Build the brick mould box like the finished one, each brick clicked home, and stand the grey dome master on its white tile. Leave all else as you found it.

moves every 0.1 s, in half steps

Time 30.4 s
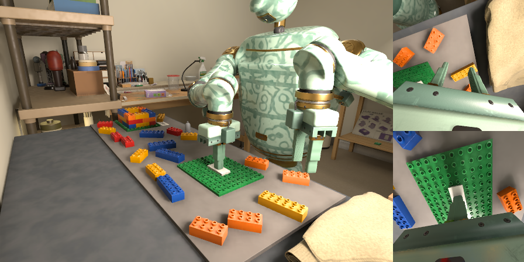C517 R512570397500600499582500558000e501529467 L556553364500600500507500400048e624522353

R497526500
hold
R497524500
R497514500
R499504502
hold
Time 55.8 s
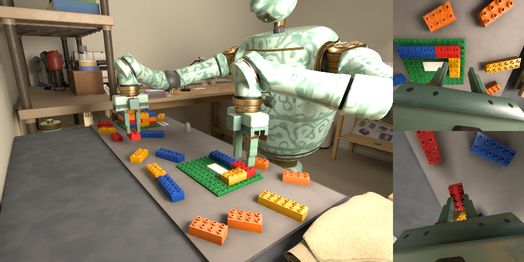C517 R441559445499600500586501551024e468521509 L528560384500600500537500407048e593515351

R589480428 L565472506500570500500
R591486425498498499500 L569474507501574498500
R591492425498496499500 L566474507501574498500
R590496426e531498433 L560474505498568499500
R592500427500496500500e539500429 L555476505498558499500
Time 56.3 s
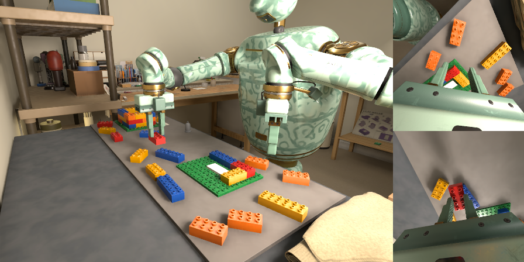C517 R468555423500600500584500554024e474518492 L547551385499600500465499406048e608512349

R593502426e545498428 L540478504501542498500
R590504426498496499500 L526480503501528498500
R579510433 L513488503500514500500
R569512443 L503496503500504500500
R552512457499498502500
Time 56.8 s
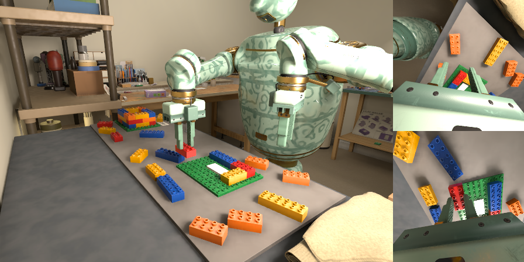C517 R491558403501600500583499556024e487517473 L553547386499600500444500417048e614510349

R534512473
R517508488
hold
hold
hold
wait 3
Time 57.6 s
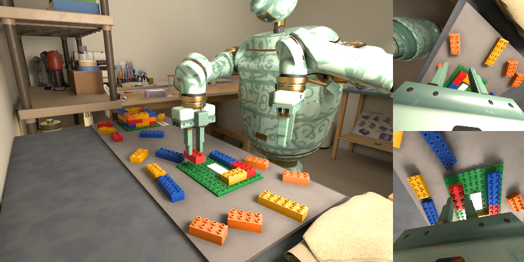C517 R495560399500600500582500557024e491518470 L553548386500600500444500417048e613510349

R499500502 L502498501
hold
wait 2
R502510501
R503522503500498500500
R503526503
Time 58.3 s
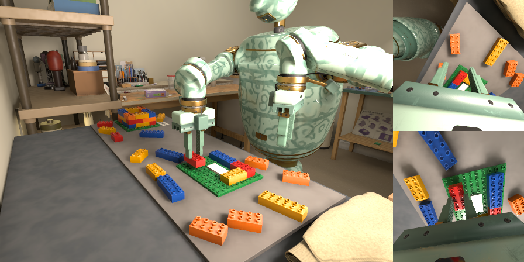C517 R495563400500600500582500558024e491519470 L553547386500600500444500417048e613510349

R502522501
R500516500
R500510500
hold
hold
hold
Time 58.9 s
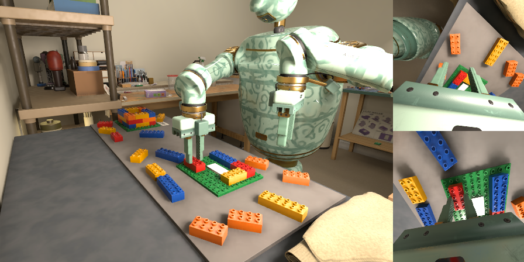C517 R495566400500600500582500558024e492521471 L553547386500600500444500417048e613510349

R500510500
R498516499
R500518500
R497524500
R497526500
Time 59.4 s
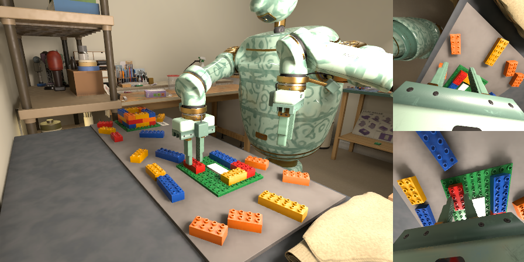C517 R495567399500600500582500558024e492522471 L553547386499600500444500417048e613510349

hold
R499512502
R499502502
R500500500
R502498501500500500510
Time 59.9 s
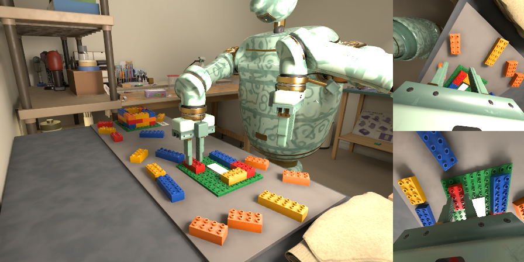C517 R495567399500600500582500558024e492522471 L553547386500600500444500417048e613510349

R502498501500500500505
hold
hold
hold
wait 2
R500486500 L491504505
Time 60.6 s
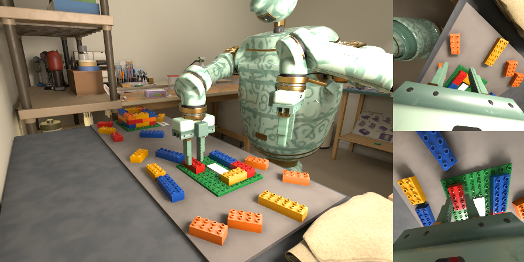C517 R495567399500600500582500558029e492522471 L553547386500600500444500417048e613510349

R497472503500500500506 L477508512e466516501
R487470513500498500500 L461510520e446520503
R473476527500496500506 L447510524
R452480544500492500500 L436510528
R435484558500488500506e452508554 L430510533
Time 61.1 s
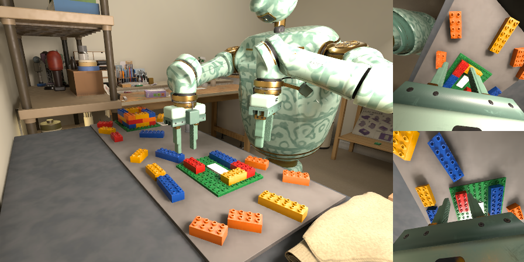C517 R489560405500600500580500561041e486519476 L541550391500600500444500417048e598514350

R420488571500484500500e449512567 L426512535
R412490581501482498500e450508575 L424512534
R410492584501482498500e454506576 L426512535
R410494584500484500500e463508575 L426514535
R408496583500484500500 L427514534
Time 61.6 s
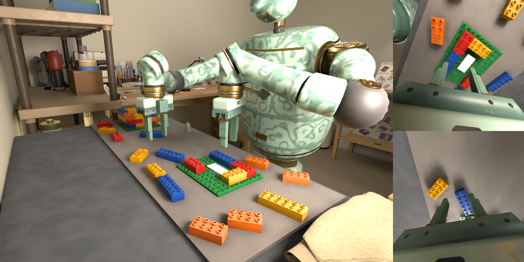C517 R463557429500600499568501574047e473522496 L518554402500600500444500417048e575517358

R408498583500482500500 L427514534
R410502584500482500500 L427516534e434520547
R408502583502484501500 L425516532e439522551
R407504584502484501500 L424516534e441518555
R408504583500482500500 L427516534e444516557
